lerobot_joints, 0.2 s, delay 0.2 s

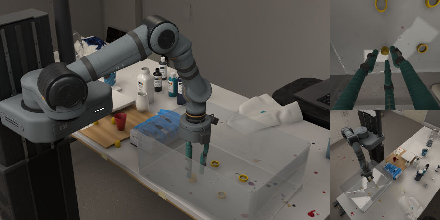R joints 17 -87 64 91 -7 29 117, 351 331 48, 0 0 -100, 81 59 0, 40. Torso joints 829. Base. Camera 1033 -599 904, -58 66 -48, 75 66 0
{"j1.pos": 17.0, "j2.pos": -86.6, "j3.pos": 64.0, "j4.pos": 91.3, "j5.pos": -7.4, "j6.pos": 28.7, "j7.pos": 116.6, "grip.pos": 32, "t1.pos": 829.1, "forward.pos": 0.0, "left.pos": 0.0, "turn_left.pos": 0.0}

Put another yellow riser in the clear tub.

{"j1.pos": 14.4, "j2.pos": -86.9, "j3.pos": 50.0, "j4.pos": 96.4, "j5.pos": -10.6, "j6.pos": 39.7, "j7.pos": 106.9, "grip.pos": 32, "t1.pos": 829.1, "forward.pos": -0.1, "left.pos": 0.0, "turn_left.pos": 0.0}
